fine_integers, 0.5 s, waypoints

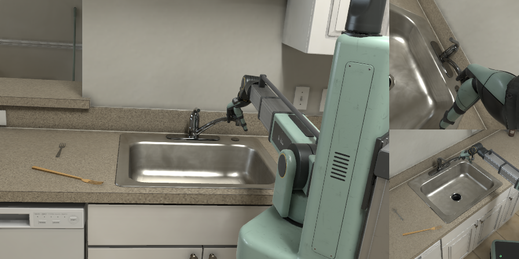R 624 -559 1048, -9 -24 -97, 94 -34 0, 72, tips 15 -12 123, 15 105 124, 6 44 74, -10 40 66. Camera -298 988 1600, 56 -76 -31, -79 -61 8
62364,-55861,104822,24391,17084,-3233,7169,1509,-1231,12298,1527,10512,12391,597,4364,7431,-1021,4025,6646

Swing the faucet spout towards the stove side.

61656,-51976,106041,24400,17027,-3242,7168,1492,-1200,12307,1458,10612,12382,596,4364,7422,-1021,4025,6637
